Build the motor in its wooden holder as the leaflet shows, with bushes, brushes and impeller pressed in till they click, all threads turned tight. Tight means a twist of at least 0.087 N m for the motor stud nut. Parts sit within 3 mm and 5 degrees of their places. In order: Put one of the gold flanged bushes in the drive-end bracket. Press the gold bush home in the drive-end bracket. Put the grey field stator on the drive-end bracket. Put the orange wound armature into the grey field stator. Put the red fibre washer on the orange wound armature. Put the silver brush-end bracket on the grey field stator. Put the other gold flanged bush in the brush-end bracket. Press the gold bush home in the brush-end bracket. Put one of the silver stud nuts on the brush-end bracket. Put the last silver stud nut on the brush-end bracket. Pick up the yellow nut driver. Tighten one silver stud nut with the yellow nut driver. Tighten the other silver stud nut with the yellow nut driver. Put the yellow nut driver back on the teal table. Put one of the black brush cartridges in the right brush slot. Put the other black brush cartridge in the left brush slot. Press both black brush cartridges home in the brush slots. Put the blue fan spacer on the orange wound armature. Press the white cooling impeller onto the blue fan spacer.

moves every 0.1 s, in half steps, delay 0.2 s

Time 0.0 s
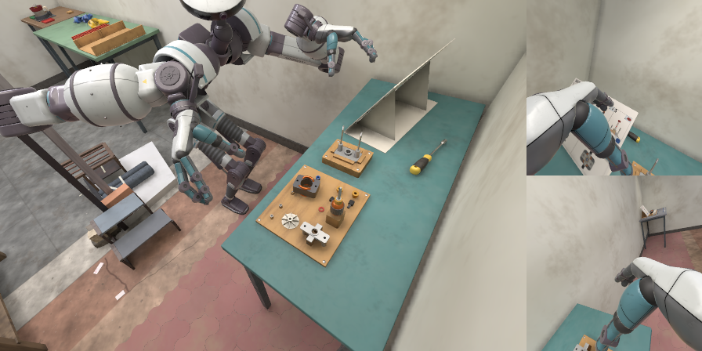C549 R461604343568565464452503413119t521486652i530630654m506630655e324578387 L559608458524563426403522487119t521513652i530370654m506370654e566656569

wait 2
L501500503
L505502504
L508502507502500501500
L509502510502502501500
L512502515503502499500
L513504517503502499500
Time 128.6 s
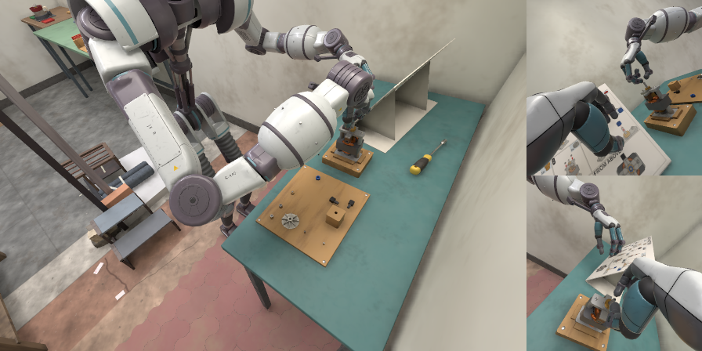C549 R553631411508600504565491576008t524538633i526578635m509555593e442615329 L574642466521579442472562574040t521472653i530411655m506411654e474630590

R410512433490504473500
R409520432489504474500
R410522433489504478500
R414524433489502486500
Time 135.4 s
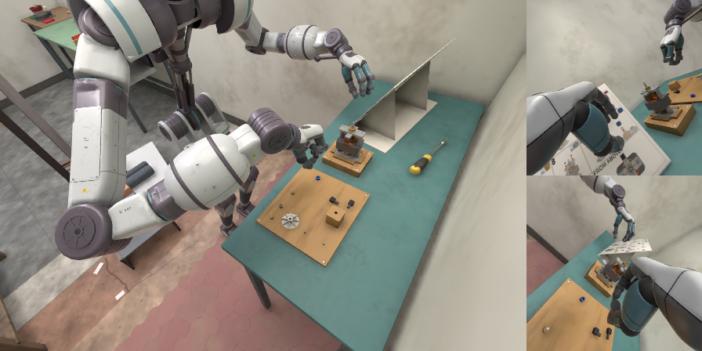C549 R527639383532594491562486578000t524545634i528569636m509555581e400615316 L573642466521579442472561574040t521472653i530411655m506411654e474630590

R596484561511494522500e645494531
R596488561510494527500e650482537
R595492559508496528500
R588496556506498525500
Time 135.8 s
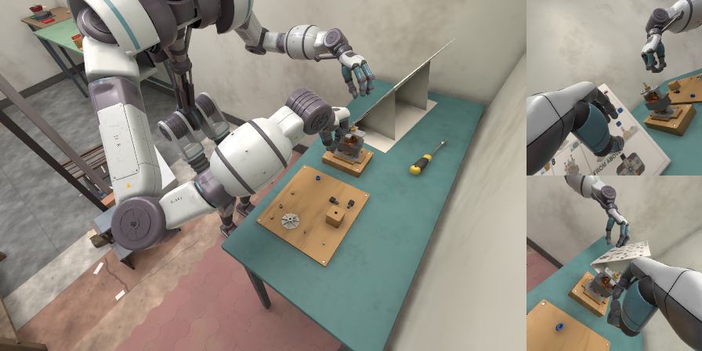C549 R545635396521598500560488579000t524545634i528569636m509555581e429615323 L573642466521579442472561574040t521472653i530411655m506411654e474630590

R572506549504498518500
R554512538502498511500
R532516522
R515516509500500500500
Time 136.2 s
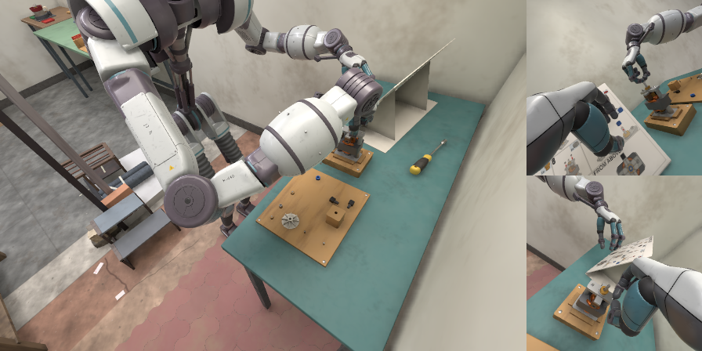C549 R561636407504600504559495580000t524545634i528569636m509555581e450612332 L574642466521579442472561574040t521472653i530411655m506411654e474630590

R504512502
hold
hold
hold
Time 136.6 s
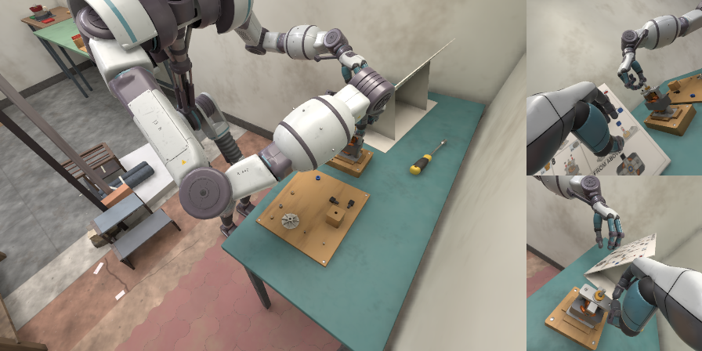C549 R564638409503600504559495581000t524545634i528569636m509555581e452613334 L573642466521579442472561574040t521472653i530411655m506411654e474630590

hold
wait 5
R503502501
hold
R503504501
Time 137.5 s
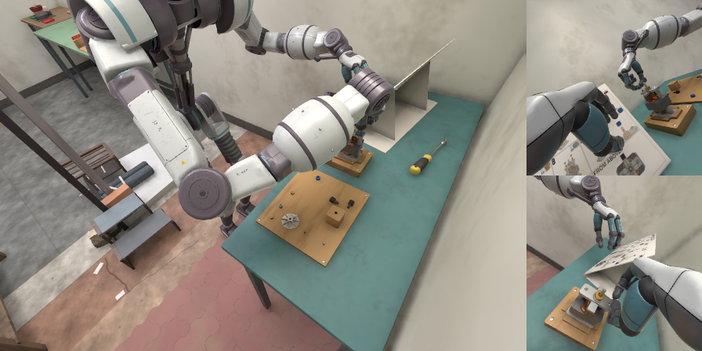C549 R564638409503600504559495580000t524545634i528569636m509555581e452613334 L573642466521579442472562574040t521472653i530411655m506411654e474630590

R500506500
R500510500
R500512500
R500512500
